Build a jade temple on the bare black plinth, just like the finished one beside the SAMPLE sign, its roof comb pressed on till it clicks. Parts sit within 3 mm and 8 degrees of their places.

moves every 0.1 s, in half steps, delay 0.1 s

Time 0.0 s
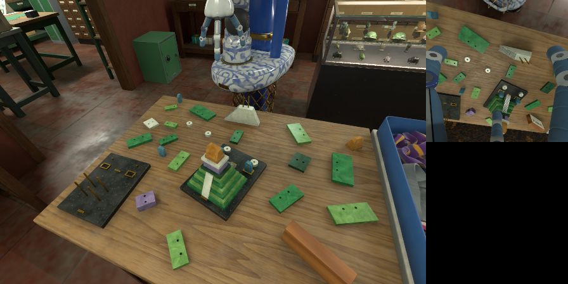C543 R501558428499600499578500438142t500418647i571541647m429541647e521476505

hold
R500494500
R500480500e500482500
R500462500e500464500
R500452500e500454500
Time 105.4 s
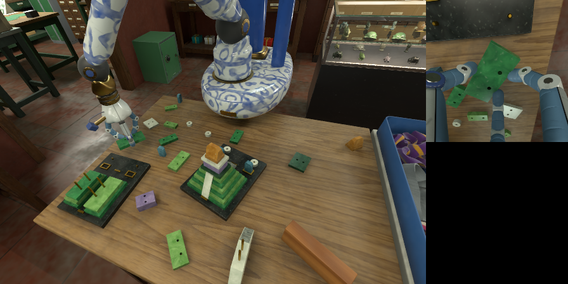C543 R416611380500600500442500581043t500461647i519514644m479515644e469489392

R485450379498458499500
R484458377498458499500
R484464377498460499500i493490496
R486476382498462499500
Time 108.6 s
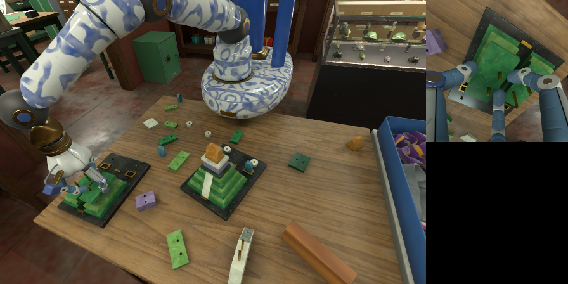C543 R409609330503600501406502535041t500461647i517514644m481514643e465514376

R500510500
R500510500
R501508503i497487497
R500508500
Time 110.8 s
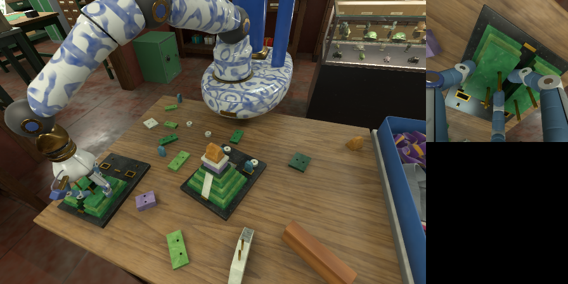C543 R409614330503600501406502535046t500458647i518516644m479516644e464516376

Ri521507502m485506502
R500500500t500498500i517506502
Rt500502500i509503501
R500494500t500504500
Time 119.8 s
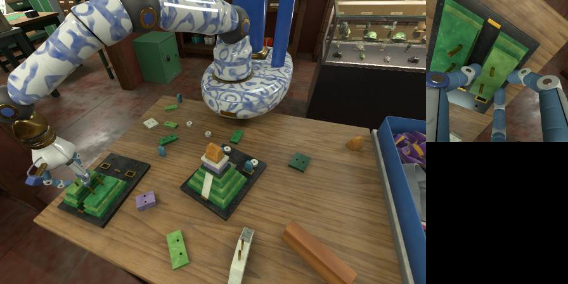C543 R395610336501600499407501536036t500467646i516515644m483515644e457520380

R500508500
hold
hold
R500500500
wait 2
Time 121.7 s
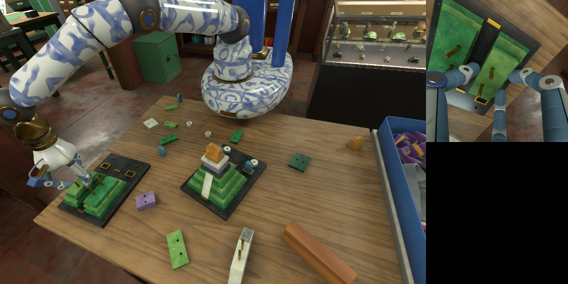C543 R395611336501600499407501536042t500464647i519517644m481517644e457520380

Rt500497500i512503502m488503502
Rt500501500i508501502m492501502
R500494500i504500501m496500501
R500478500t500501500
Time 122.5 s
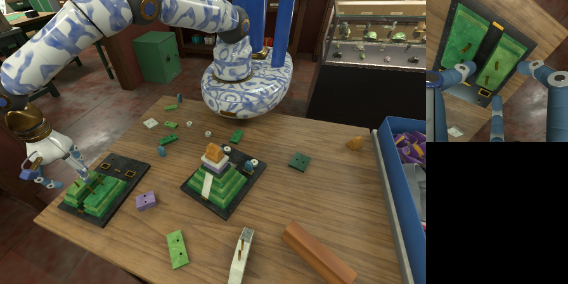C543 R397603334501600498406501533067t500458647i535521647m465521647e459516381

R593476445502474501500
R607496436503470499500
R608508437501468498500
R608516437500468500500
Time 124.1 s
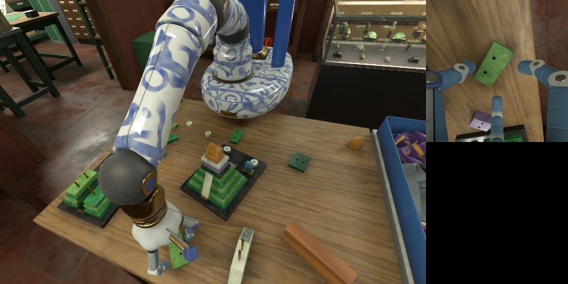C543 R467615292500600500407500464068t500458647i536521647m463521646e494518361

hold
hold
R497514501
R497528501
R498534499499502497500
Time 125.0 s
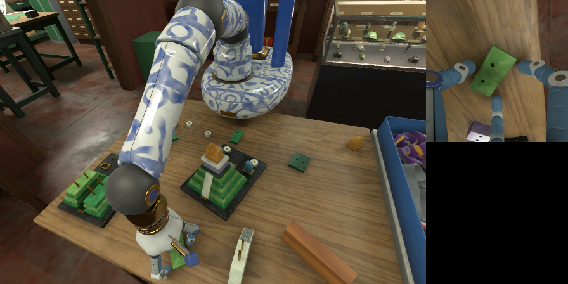C543 R467623292501600500407501464068t500458647i536521647m463521646e492523360

Rt500505500
Rt500505500i496498500m504497500
Rt500505500i496497500m504498500
Rt500505500i496497500m504498500
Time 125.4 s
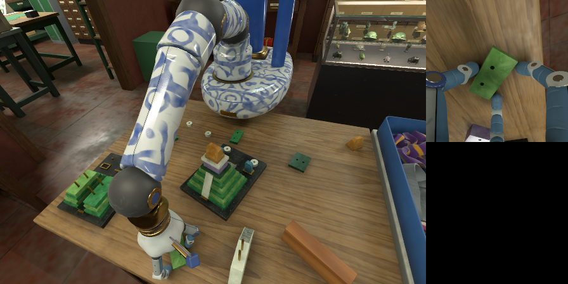C543 R467624292500600500407500464060t500463647i533519647m467519647e492524360

Rt500500499i496497500m504498500
Rt500499500i496498500m504498500
Ri495498500m504497500
Ri495497500m504497500
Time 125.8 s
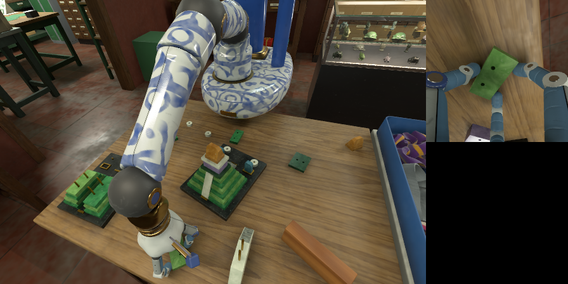C543 R467624292500600500407500464052t500465647i529517647m472516647e492523360

Ri496497500m499500500
Ri496497500m499500500
Ri495497500
Ri495497500
Rt500503499i497497498m503498499
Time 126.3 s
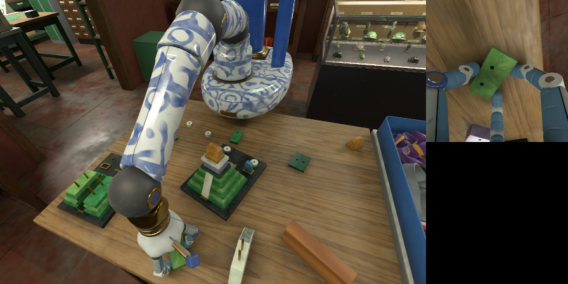C543 R467624292500600500407500464048t500464647i525515647m473516647e492523360

Rt500509498i492494496m510494497
Rt500514496i486491493m516491494
Rt500515495i486490493m515491494
Rt500517495i489489494m510491495
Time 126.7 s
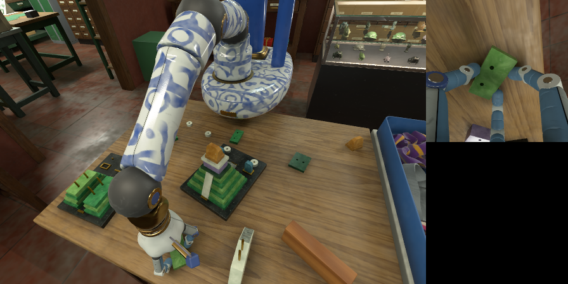C543 R467624292500600500407500464040t500465647i519514645m479514645e492524360

Ri493489496m504491497
R499496502t500515495i497488497m501491498
R496482505500494500500i497487497m500490498
R488468507500484500500
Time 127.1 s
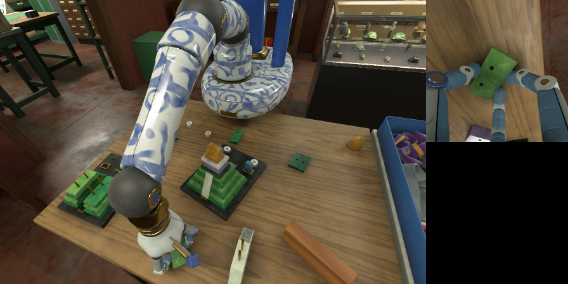C543 R467624293500600500407500464034t500466647i514513644m484513643e492523360

R473458518500464500500t500516495i498487497m500490498
R457458528500446500500
R447458536500432500500i500487497m499490499
R441462540500424500500
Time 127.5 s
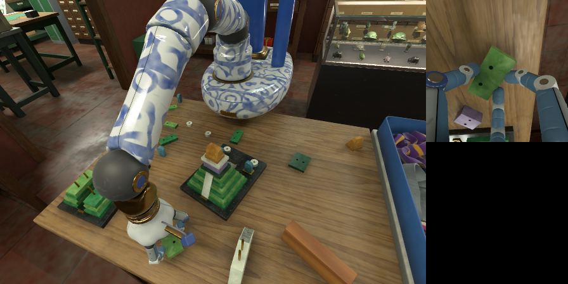C543 R462617296500600500418500443034t500464647i514512644m484512644e489516363

R440464542500420500500
R437466543502418501500
R438470541502418501500i501487497m498490498
R440472542502418501500
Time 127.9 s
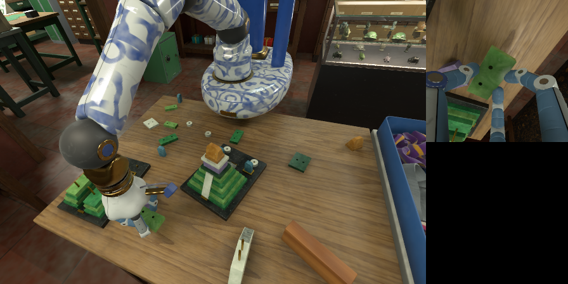C543 R449609305499600500462499407034t500464647i515511644m484511644e480508370

R439474544502418501500
R440476542502420501500
R438476541502420501500
R437478543502420501500
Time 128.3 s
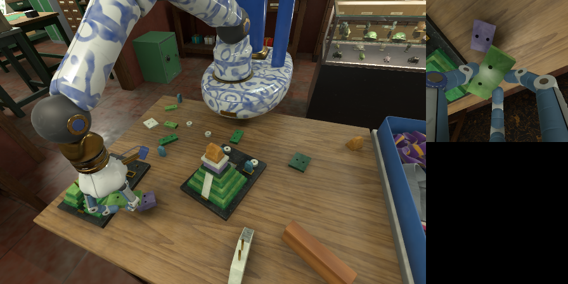C543 R436604314498600500521500402034t500464647i515511644m483511644e471504378

R439480544502418501500
R440484542504420500500
R444490537504426500500
R450496534502434501500
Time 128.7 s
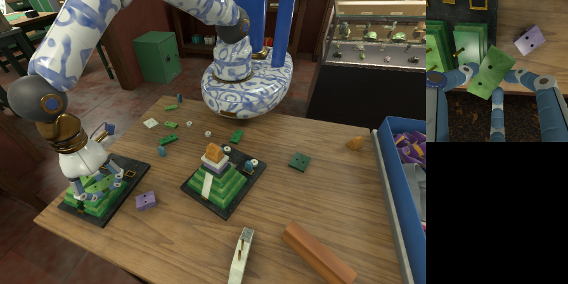C543 R423600323497600500571502430034t500464647i515511644m483511644e462502386

R463502526502450501500t500519494i501488498m497490499
R476506517502466501500
R488506507500484500500
R496504503
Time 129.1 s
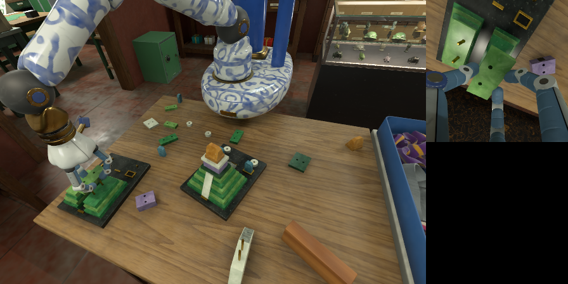C543 R415600328496600501592504462034t500464647i515511644m483511644e457504390

hold
hold
hold
R503498499501498503500
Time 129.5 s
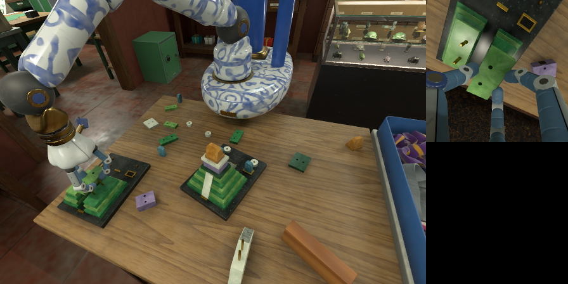C543 R414601329497600500593503463034t500464647i515511644m483511644e456504390

R504500500501496503500
R504504502
R500508500
R500510500
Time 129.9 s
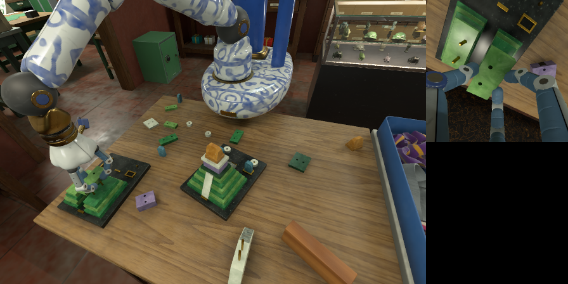C543 R415601329495600501594505465034t500464647i515511644m483511644e457504390

R500510500
R502510501
R500510500
R500510500
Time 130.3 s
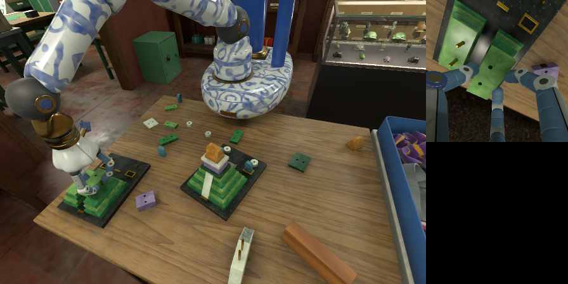C543 R415604329496600501594504465034t500464647i515511644m483511644e457505390

R500508500
R500508500
R500508500
R500510500
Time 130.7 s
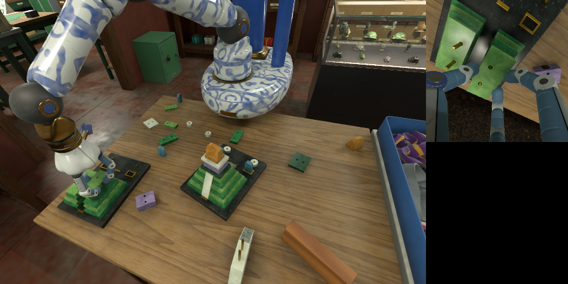C543 R415606329495600501594504465034t500464647i515511644m483511644e456506389

R500510500
R500510500
R500508500
R500508500
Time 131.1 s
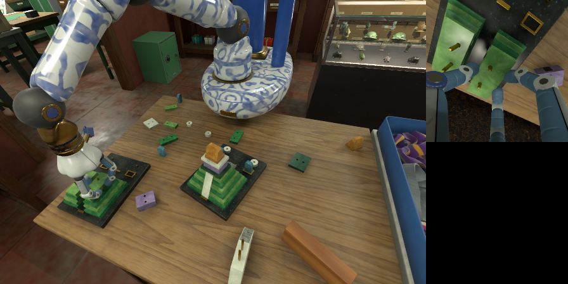C543 R415608328496600501594504465034t500464647i515511644m483511644e456507389

R500510500
R500510500
R500508500
R500508500
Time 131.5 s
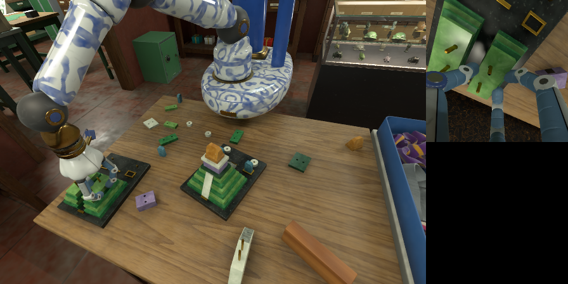C543 R415611328495600501594505465034t500464647i515511644m483511644e455508388

R500510500
hold
R500500500
hold
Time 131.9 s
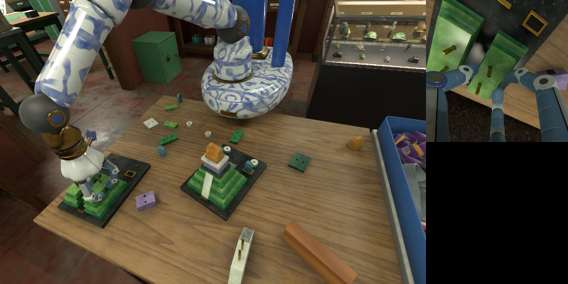C543 R415611328495600501594505465034t500464647i515511644m483511644e455509388

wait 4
Rt500518494i500490498m499493499
Rt500509498i499496499m499497500
Rt500499500i501500500m499500500
Ri501500500m499500500
Rt500498500i502500500m498500500
Rt500499500i503501500m497501500
R499500502t500497500i504501500m496501500
Rt500493499i515506501m485507501
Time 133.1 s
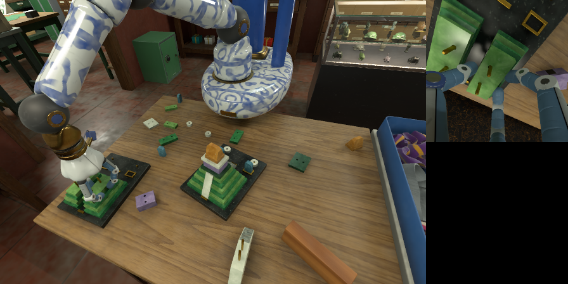C543 R415611328495600501594505465039t500461647i516513644m482512644e455509388

Rt500495500i516507502m486506502
Rt500499500i513505502m489505502
Rt500503500i509504501
R502488501t500504500i507503501
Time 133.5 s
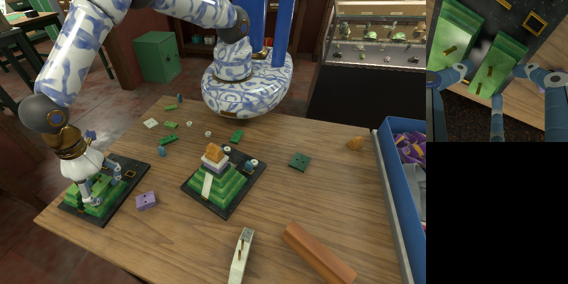C543 R415611329495600501594505465061t500456647i529518646m469518646e455509388

R502468501t500501500i504501501
R509450513500504500500t500501500i501500500
R517444533500510500500t500504499i494496499m505497499
R531454560498520499500t500503500i498499500m499500500
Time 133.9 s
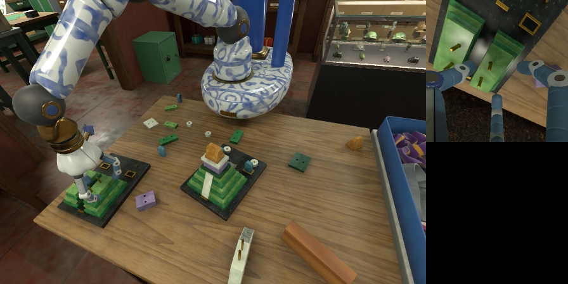C543 R415606330495600501593505464064t500459647i535520647m467519646e457505390

R546472584498528499500t500505499i495497499m505497499
R556492600499534497500t500500501i501501501m498501501
R559506608500534496500
R559518608500534496500
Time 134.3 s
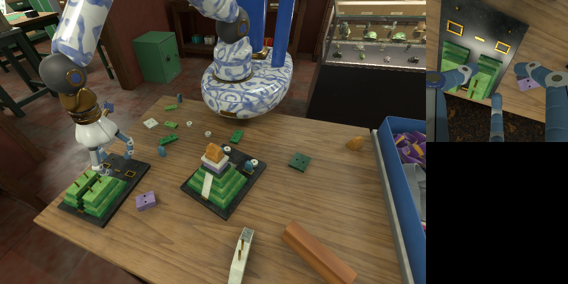C543 R424600345495600500585504448056t500463646i531518646m470517646e463489400

R560526607500534496500i501501500
R559532604500536496500m499501500
R557534603502534496500
R553536597502532496500
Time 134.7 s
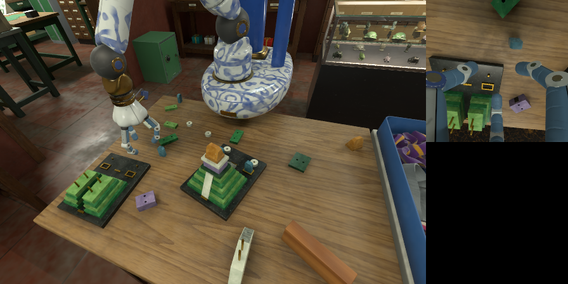C543 R437605368498600499569501428061t500461647i533519647m467519647e469479409

R549538588502528496500
R540534568502522496500
R527526546501516498500
R515516525
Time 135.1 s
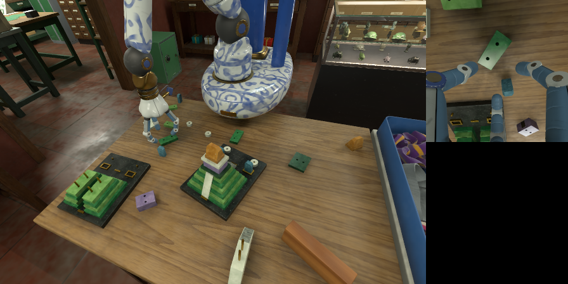C543 R447612386499600499553500415061t500461647i533519647m467519647e471477412

R506508512501504498500
hold
hold
R501502498
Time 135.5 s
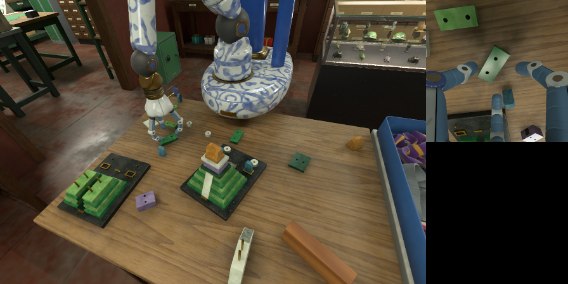C543 R448615389500600500550500413061t500461647i533519647m467519647e470477412

R501516498
R498530499
R498538499501500503500
R498538499
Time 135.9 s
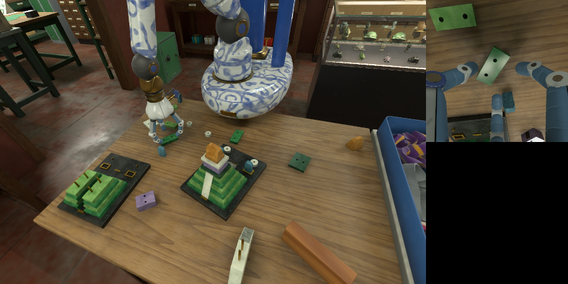C543 R449618389500600500550500413061t500461647i533519647m467519647e468479410

R500530500
R499520502t500504500i497498500m503498500
R500508500t500506500i496497500m505497500
Rt500506499i496497500
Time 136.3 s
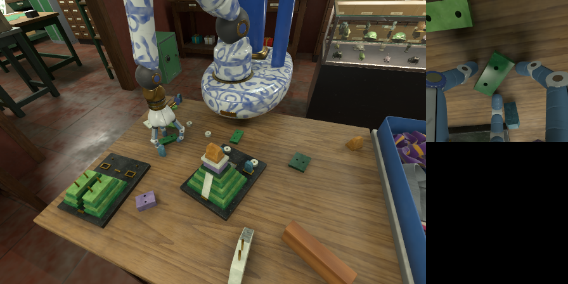C543 R448624389499600500550500413060t500462647i533519647m467519647e465484405

Rt500507500i495497500m505497500
Rt500506500i495498500m505497500
Rt500501500i495498500m505497500
Ri495497500m505497500
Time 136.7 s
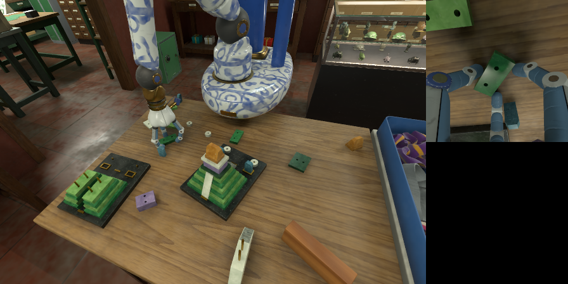C543 R448624388499600500550500413048t500470647i528516647m471516647e465484405

R502504501501500498500m505497500
Rt500499500i495497500m505497500
Ri499500500m505497500
Rm505497500
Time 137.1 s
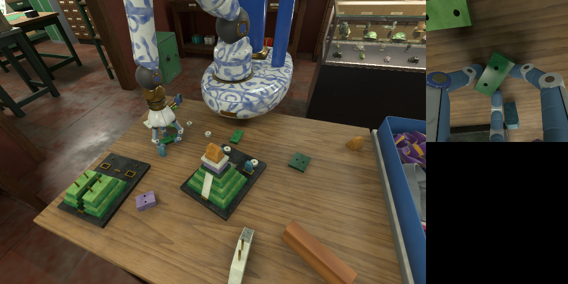C543 R448624388499600499550500413044t500469647i524514647m474515647e465484406

Rm506497500
Ri501500500
Rm506497500
R503504504
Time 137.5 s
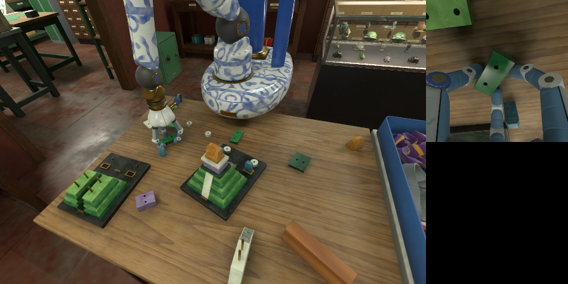C543 R448624388499600499550500413042t500468647i524514647m476514647e465484406

Rt500504499i496498499m505497498
Rt500509497i490494496m510494495
Rt500514495i484491493m515491492
Rt500515495i486490493m514490493
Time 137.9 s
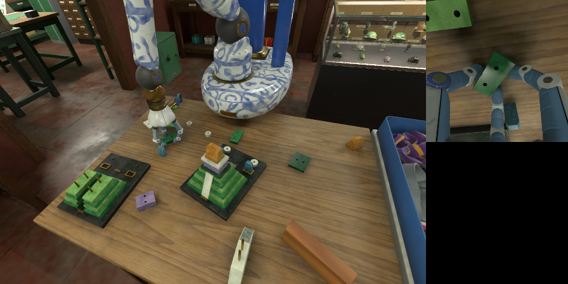C543 R448625389499600500550500413035t500470646i520513645m482512645e465484406

Rt500515495i491491495m509490495
R500498500t500514495i498491498m503490497
R498484499500502500500i494492497m507491496
R495468493500508500500
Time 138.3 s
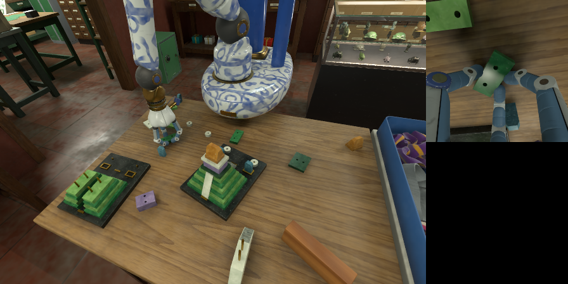C543 R448624389500600500550500413027t500470646i513512643m488512643e465484405

R481452480500528500500
R465444463500548500500
R451444450498564499500
R445452444499572497500
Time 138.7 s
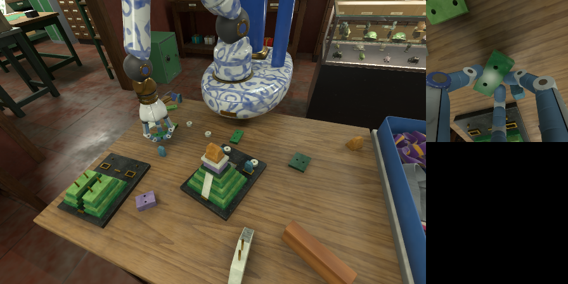C543 R443614383499600500527500404026t500470646i512511643m489512643e469479408

R443460443501576498500
R443464443500576500500
R444466442500576500500
R443470443500574500500
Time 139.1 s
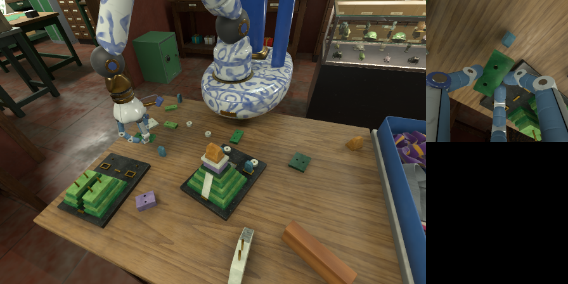C543 R431605371501600500473500404026t500470646i512511643m489512643e471480405

R441474443500576500500
R445476444500576500500i495492496m505490496
R445478444500574500500
R443480443500574500500
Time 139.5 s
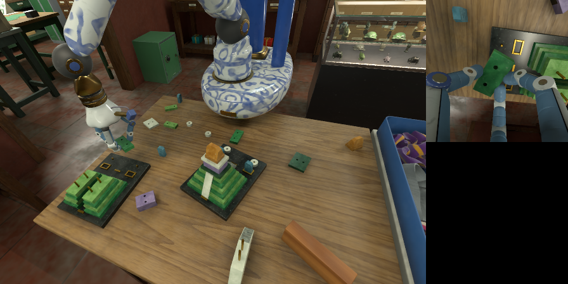C543 R419600359502600500426501433026t500470646i512511643m489511643e470485397

R444482442500576500500
R446486443500576500500
R443490443500576500500
R443496443500574500500
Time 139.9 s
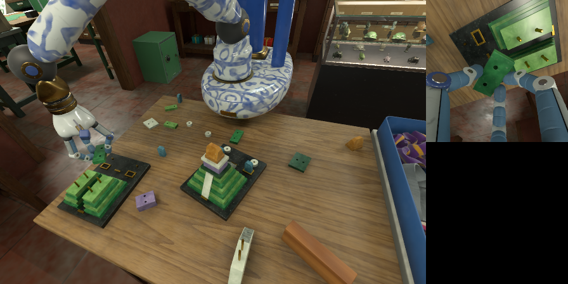C543 R408596347502600499402502482026t500470646i512511643m489511643e467495388

R448504451500568500500
R457510457500558500500
R467518471500542500500
R480524481499526502500i496491496m504489495
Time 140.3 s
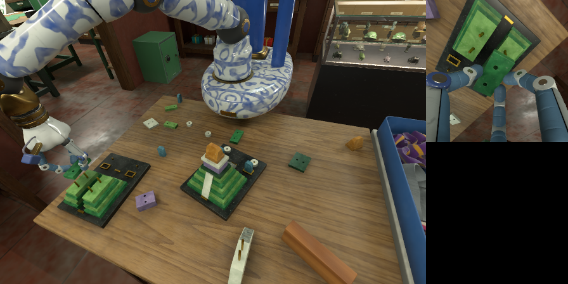C543 R398597337503600499404503528026t500470646i512511643m489511643e461510382

R490516493499512502500
R497506496
hold
hold
hold
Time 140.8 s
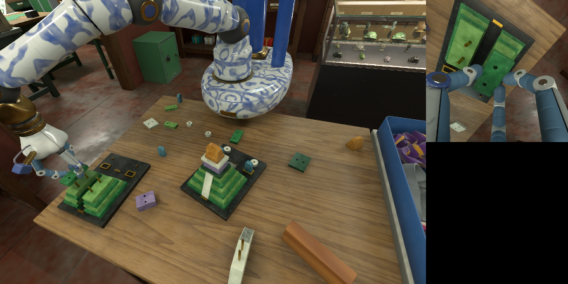C543 R396600336503600499407503536026t500469646i512511643m489511643e459516380

R499500502498502499500
R500502504496502498500
R500502504
R500502504497500496500
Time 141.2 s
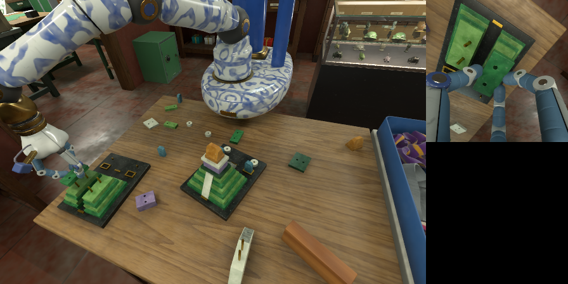C543 R396601336503600497407504536026t500469646i512511643m489511643e459515381

R499504502i497491497m504489496
R499508502
R500512500
R502512501
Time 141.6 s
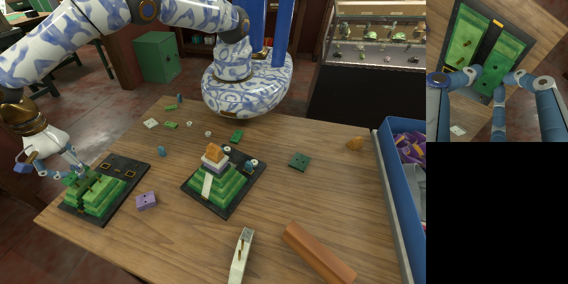C543 R396602336505600496407506536026t500469646i512511643m489511643e458516381

R500510500
R500510500
R500510500
R500510500
